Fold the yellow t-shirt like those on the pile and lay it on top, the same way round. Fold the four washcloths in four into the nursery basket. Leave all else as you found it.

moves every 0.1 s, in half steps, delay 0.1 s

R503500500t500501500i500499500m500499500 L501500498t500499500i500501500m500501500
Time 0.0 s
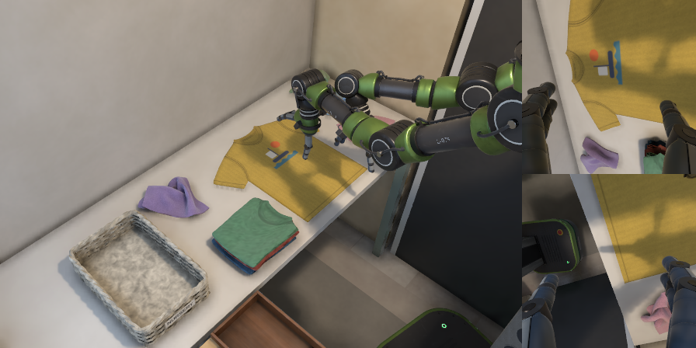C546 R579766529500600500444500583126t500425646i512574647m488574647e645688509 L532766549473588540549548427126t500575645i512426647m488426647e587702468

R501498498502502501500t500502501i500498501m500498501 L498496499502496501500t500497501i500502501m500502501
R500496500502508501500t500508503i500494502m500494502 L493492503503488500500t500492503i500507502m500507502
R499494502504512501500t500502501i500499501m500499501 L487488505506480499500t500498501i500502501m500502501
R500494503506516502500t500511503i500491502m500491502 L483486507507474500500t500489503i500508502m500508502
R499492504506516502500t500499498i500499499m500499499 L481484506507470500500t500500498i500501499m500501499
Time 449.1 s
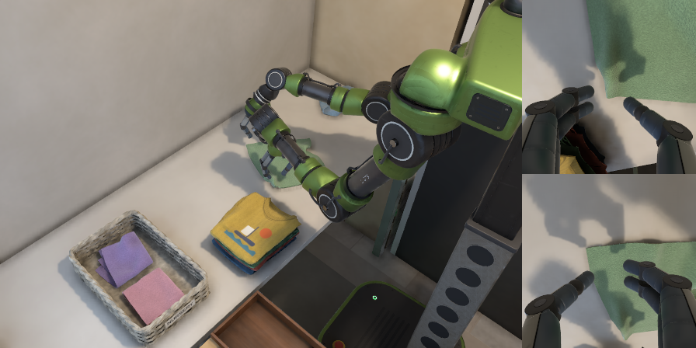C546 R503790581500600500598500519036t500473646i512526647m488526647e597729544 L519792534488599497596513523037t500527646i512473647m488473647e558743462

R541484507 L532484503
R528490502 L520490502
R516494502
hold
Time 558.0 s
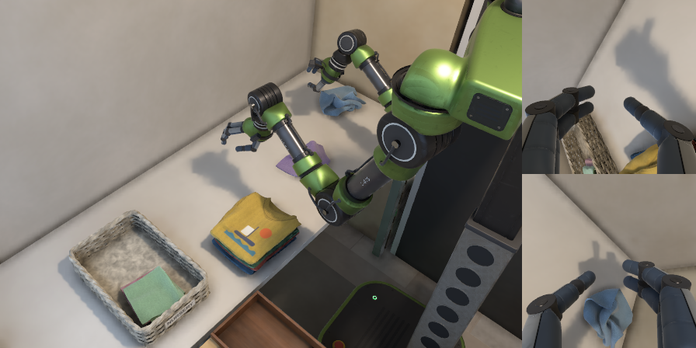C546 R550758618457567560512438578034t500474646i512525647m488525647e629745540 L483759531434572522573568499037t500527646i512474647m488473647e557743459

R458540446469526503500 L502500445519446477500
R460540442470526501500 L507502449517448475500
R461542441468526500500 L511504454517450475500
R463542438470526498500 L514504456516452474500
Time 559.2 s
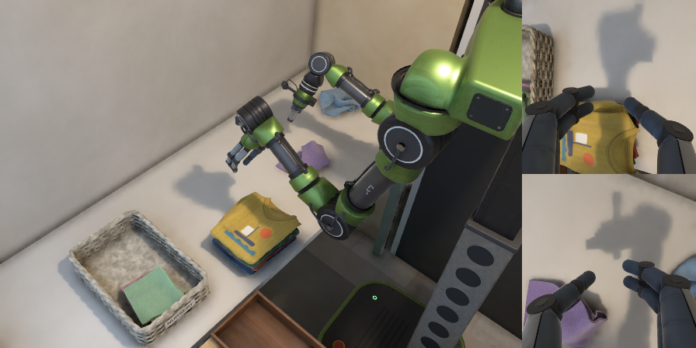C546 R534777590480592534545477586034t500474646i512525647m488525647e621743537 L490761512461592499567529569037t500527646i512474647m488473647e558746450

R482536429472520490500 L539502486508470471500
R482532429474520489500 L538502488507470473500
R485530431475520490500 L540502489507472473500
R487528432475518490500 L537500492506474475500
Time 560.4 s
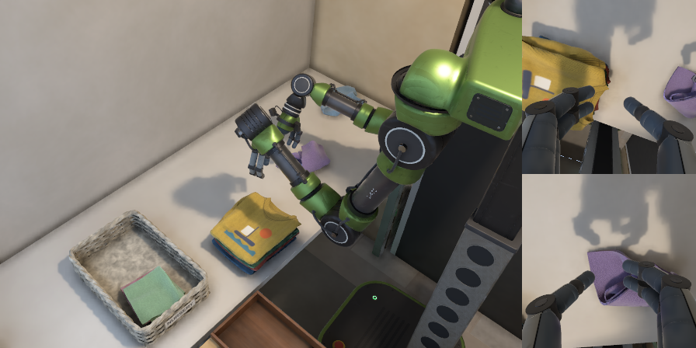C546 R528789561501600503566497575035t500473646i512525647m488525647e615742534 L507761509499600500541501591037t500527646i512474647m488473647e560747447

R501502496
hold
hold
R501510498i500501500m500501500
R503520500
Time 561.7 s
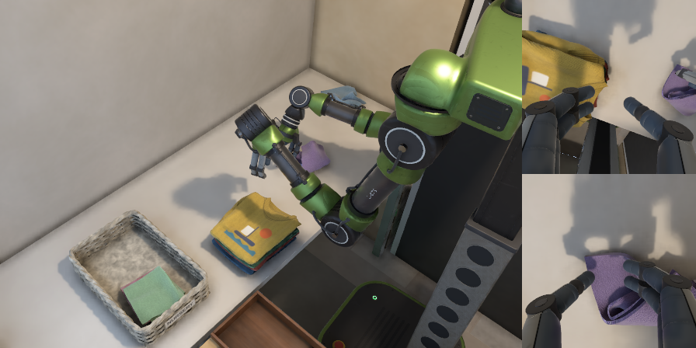C546 R528801560502600502567497574036t500473646i512526647m488526647e616742533 L507761509500600500540500592037t500527646i512474647m488473647e560747447

R501518498
R501514498
R501510498
R503508500t500499500
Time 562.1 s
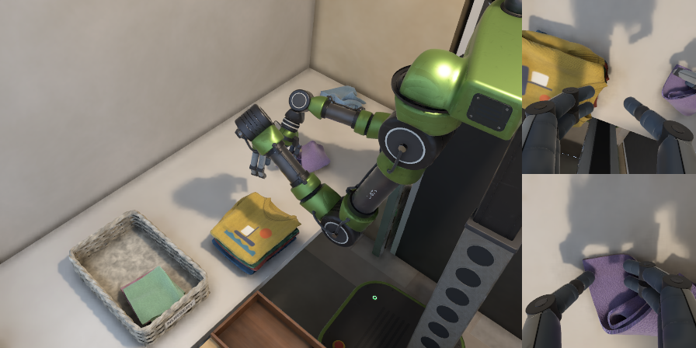C546 R528804560502600502567497574036t500473646i512526647m488526647e616742533 L507761509500600500540500592037t500527646i512474647m488473647e560747447

hold
Rt500498500
R503506500
Rt500498500
Rt500498500i500501500
Rm500501499
Rt500499500i500499500m500499499
hold
Rt500504499i500497499m500496499
Rt500508498i500494498m500493499
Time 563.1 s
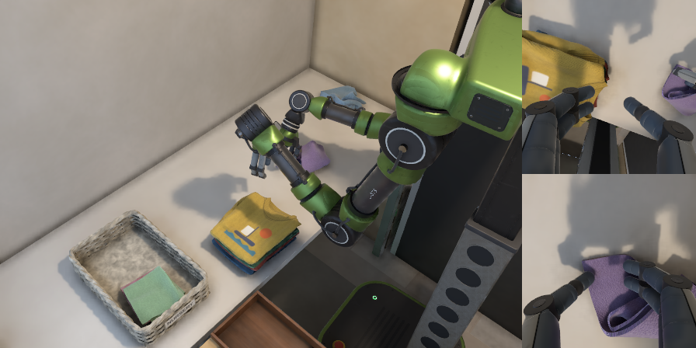C546 R528804560502600502567497574035t500473645i512526646m488526646e616742533 L507761509500600500540500592037t500527646i512474647m488473647e560747447

Rt500512497i500490498m500490498
Rt500516495i500487497m500487497
Rm500489497
Rt500506499i500493499m500493499
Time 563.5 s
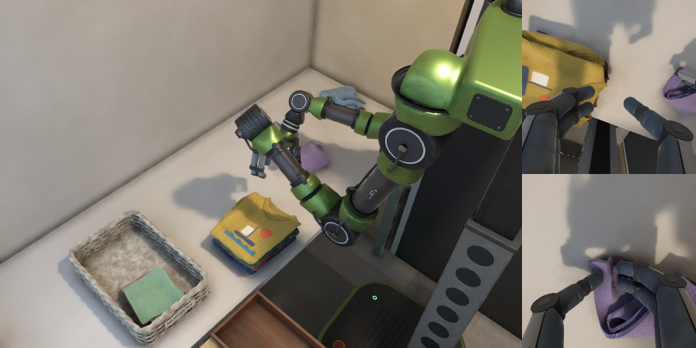C546 R528805560502600502567497574011t500487641i512515644m488515644e616742533 L507761509500600500540500592037t500527646i512474647m488473647e560747447

Rt500500501i500498500m500498500
Rt500496503i500501502m500502502
Rt500492504i500506503m500506503
Rt500489504i500508503m500509503
Rt500490503i500509502m500509502
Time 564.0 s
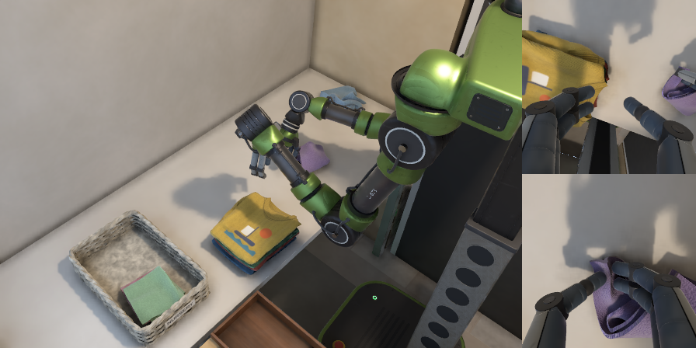C546 R528805560502600502567497574009t500487643i512513644m488513645e616742533 L507761509500600500540500592037t500527646i512474647m488473647e560747447

Rt500492502i500508502m500508501
Rt500495502m500505501
Rt500497501i500503501m500502501
Rt500503500i500497500m500496500
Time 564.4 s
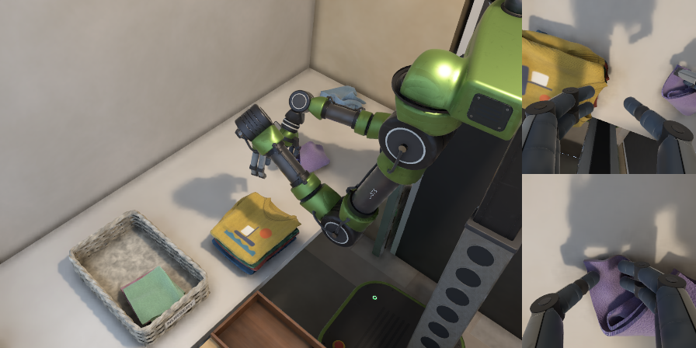C546 R528804560502600502567497574024t500479645i512520646m488521646e616742533 L507761509500600500540500592037t500527646i512474647m488473647e560747447

Rt500508497i500494498m500492498
Rt500512496i500490497m500489497
Rt500513495i500489496m500489496
Rt500507497i500493498m500493498
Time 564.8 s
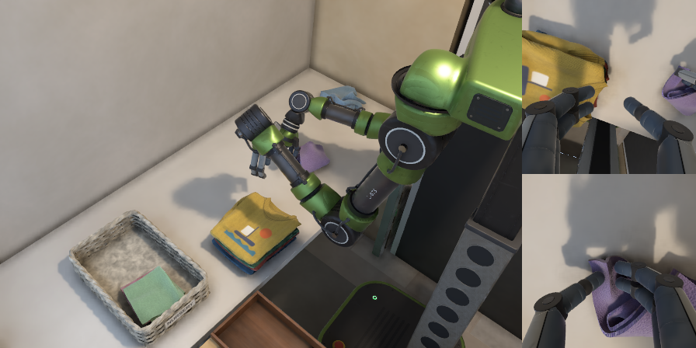C546 R528805560502600502567497574008t500488642i512514644m488513645e616742533 L507761509500600500540500592037t500527646i512474647m488473647e560747447

Rt500504499
Rt500501501i500499501m500498501
Rt500503500i500497500m500497500
Rm500496499
Rt500506498i500494499m500494498
Ri500495499
Rt500510496i500492497m500491497
Ri500492497
Rt500514493i500488495m500488495
Rm500487495
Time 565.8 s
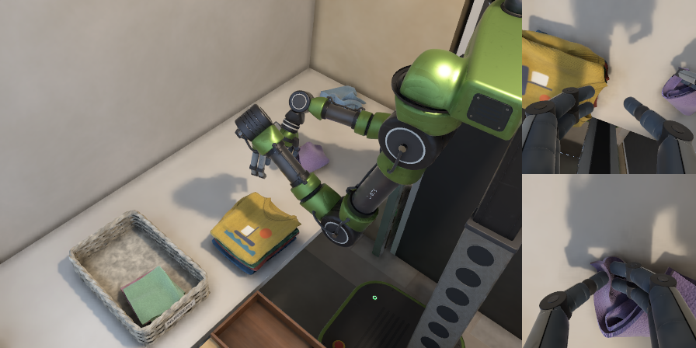C546 R528805560502600502567497574000t500492642i512509644m488509645e616742533 L507761509500600500540500592037t500527646i512474647m488473647e560747447

Rt500520489i500483493m500483492
Rt500521488i500483492m500482492
Rt500523486i500481491m500480490
hold
hold
Rt500523486
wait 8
R503494500
R503484500500502503500
R504466501500504503500
R506448502502506504500
R510430502503506502500
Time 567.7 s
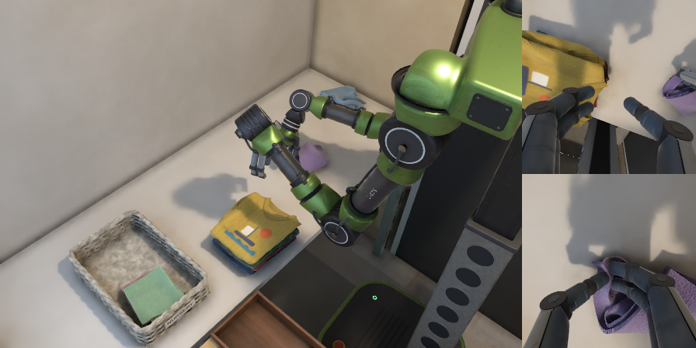C546 R528803560502600502567497574000t500492642i512508644m488509645e616743533 L507761509500600500540500592037t500527646i512474647m488473647e560747447

R512418504503508502500
R514408505503508502500
R514404505502510504500
R514404505502510504500
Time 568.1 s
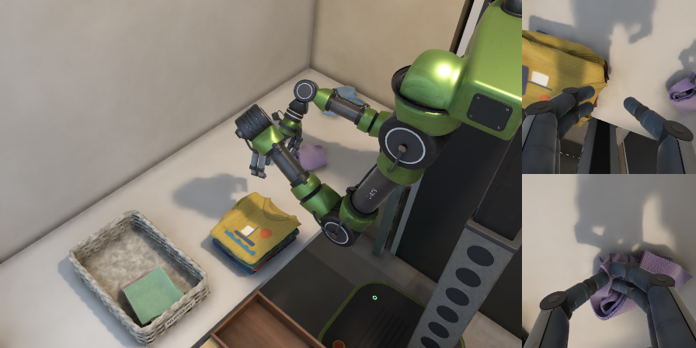C546 R529792561500600504570497571000t500492642i512508644m488509645e618744532 L507761509500600500540500592037t500527646i512474647m488473647e560747447

R515406506502510504500
R515410506503510502500 L504500501
R517414507503512502500 L505502503500498500500
R519416508502512501500 L510504507500496500500
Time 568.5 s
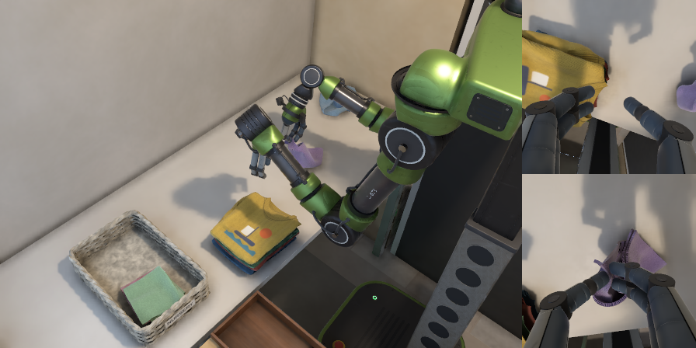C546 R531777562498600505574498567000t500492642i512508644m488509645e619744532 L507761509500600500540500592037t500527646i512474647m488473647e560747447

R519414511500514503500 L515504510
R522414513500514503500 L520506514500494500500
R524412514501514506500 L525506517502492501500
R526414516501514506500 L528506520502490501500
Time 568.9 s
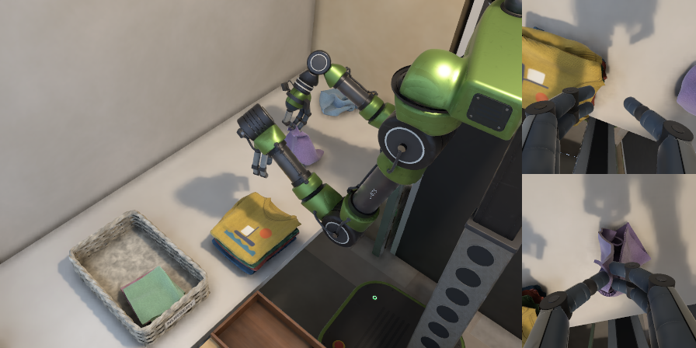C546 R534764563497600506578499562000t500492642i512508644m488509645e619744533 L509761510501600500538500592037t500527646i512474647m488473647e561747447

R526414516501516506500 L530508523502490501500
R527416517500516503500 L532508525500490500500
R527418517500516503500 L533510526500490500500
R529422518499516504500 L535510527500488500500
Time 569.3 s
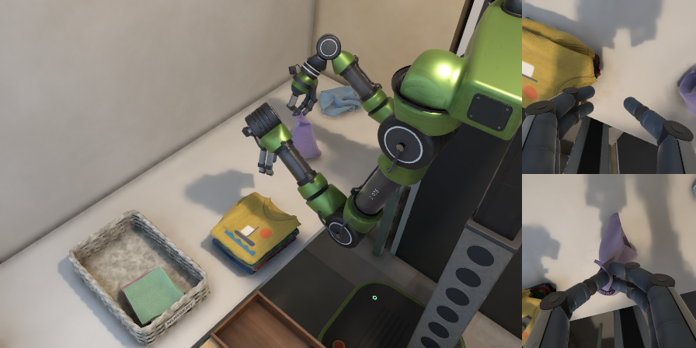C546 R538751566494600507583501556000t500492642i512508644m488509645e618743535 L513762514500600500533500594037t500527646i512474647m488473647e563748446

R529424518501514506500 L535510527500488500500
R535426520500516507500 L536510525500488500500
R538428519501516508500 L534508524500488500500
R543426523502516511500 L533508523500490500500
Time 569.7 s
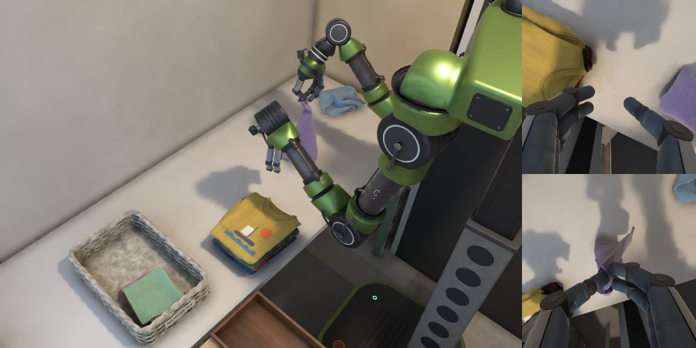C546 R542739569492599508587503549000t500492642i512508644m488509645e616741538 L518764518500600500527500596037t500527646i512474647m488473647e566748446

R547426523501516513500 L528508522502490501500
R549430525501516513500 L526508518502492501500
R547438523501516513500 L523506516502494501500
R541450519502512511500 L518504513500496500500
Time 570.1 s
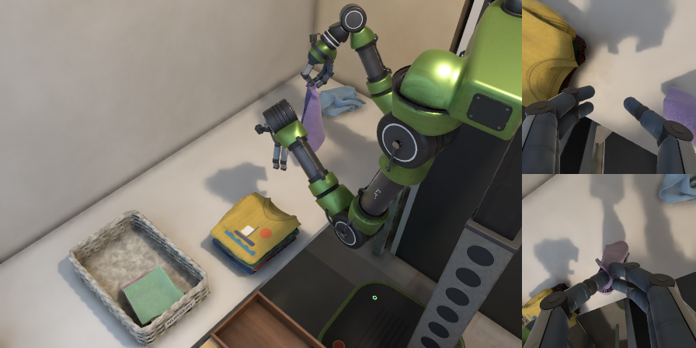C546 R548728573487599509591508541000t500492642i512508644m488509645e616740542 L522765522500600500522500597037t500527646i512474647m488473647e568749446

R531464512501510508500 L511502508500496500500
R520478507 L507502505
R510488502
hold
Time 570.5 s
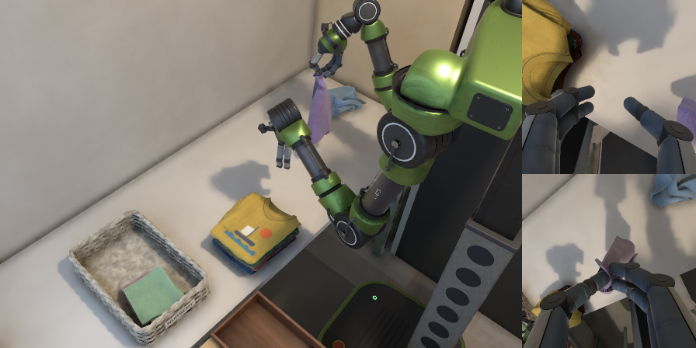C546 R553722576482598511592513536000t500492642i512508644m488509645e617740544 L524766523500600500520500598037t500527646i512474647m488473647e568749446

hold
hold
hold
hold
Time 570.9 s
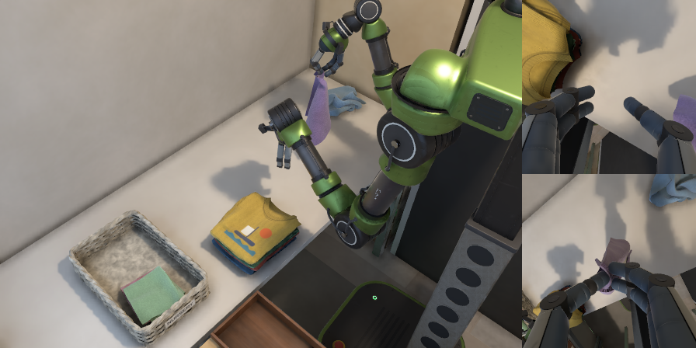C546 R553721576482598511593513536000t500492642i512508644m488509645e617740545 L525766524500600500520500598037t500527646i512474647m488473647e568749446

hold
hold
hold
hold
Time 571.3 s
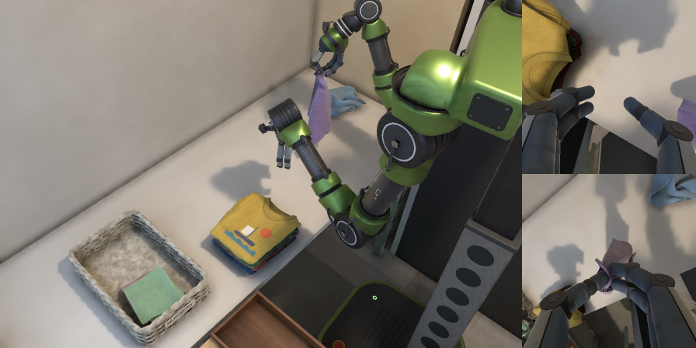C546 R553721576482598511593513536000t500492642i512508644m488509645e617740545 L525766524500600500520500598037t500527646i512474647m488473647e568749446

hold
hold
hold
hold
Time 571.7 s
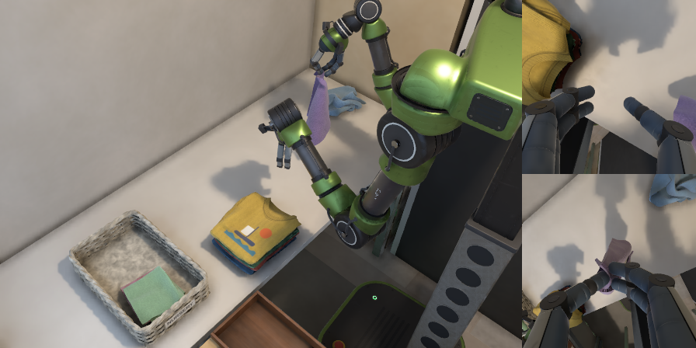C546 R553721576482598511593513536000t500492642i512508644m488509645e617740545 L525766524500600500520500598037t500527646i512474647m488473647e568749446

hold
hold
hold
hold
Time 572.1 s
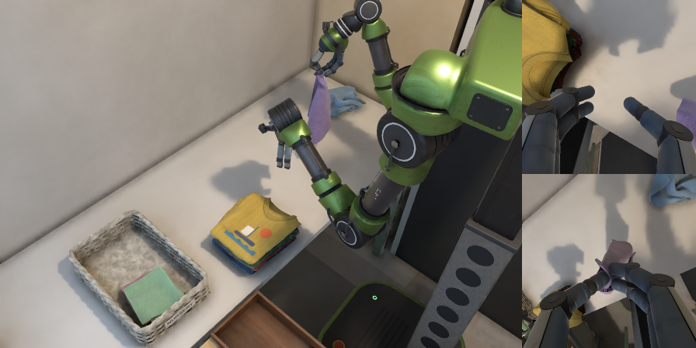C546 R553721576482598511593513536000t500492642i512508644m488509645e617740545 L525766524500600500520500598037t500527646i512474647m488473647e568749446

hold
hold
hold
hold
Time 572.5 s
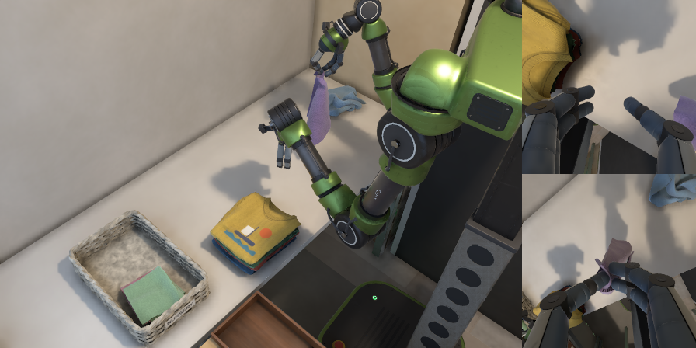C546 R553721576482598511593513536000t500492642i512508644m488509645e617740545 L525766524500600500520500598037t500527646i512474647m488473647e568749446

hold
hold
hold
hold
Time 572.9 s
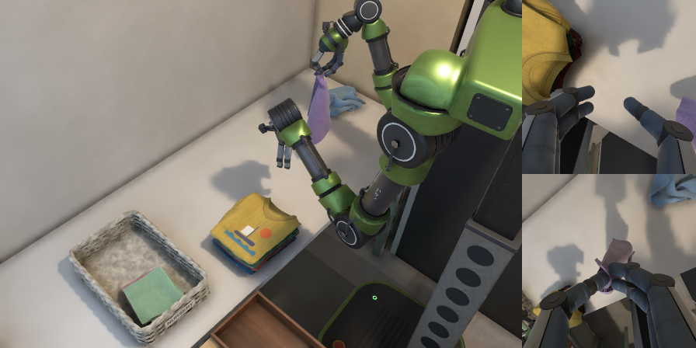C546 R553721576482598511593513536000t500492642i512508644m488509645e617740545 L525766524500600500520500598037t500527646i512474647m488473647e568749446

hold
hold
hold
hold
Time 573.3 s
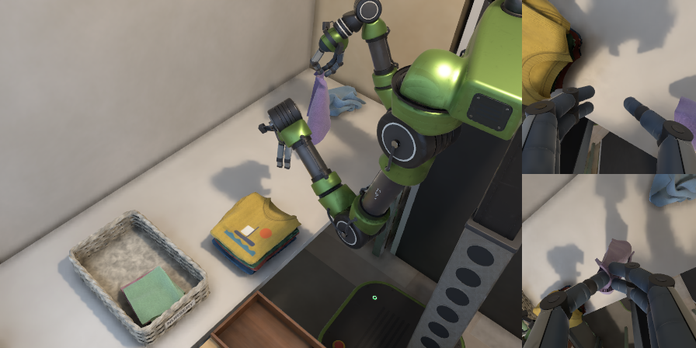C546 R553721576482598511593513536000t500492642i512508644m488509645e617740545 L525766524500600500520500598037t500527646i512474647m488473647e568749446

hold
hold
hold
hold
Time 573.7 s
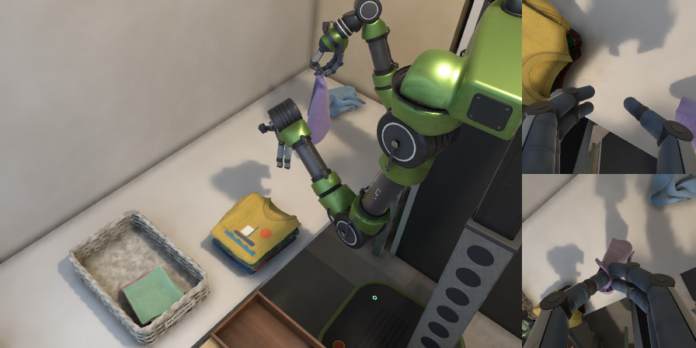C546 R553721576482598511593513536000t500492642i512508644m488509645e617740545 L525766524500600500520500598037t500527646i512474647m488473647e568749446

hold
hold
hold
hold
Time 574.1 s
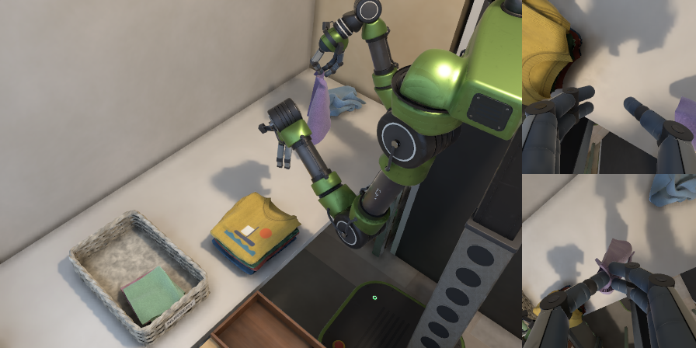C546 R553721576482598511593513536000t500492642i512508644m488509645e617740545 L525766524500600500520500598037t500527646i512474647m488473647e568749446

hold
hold
hold
hold
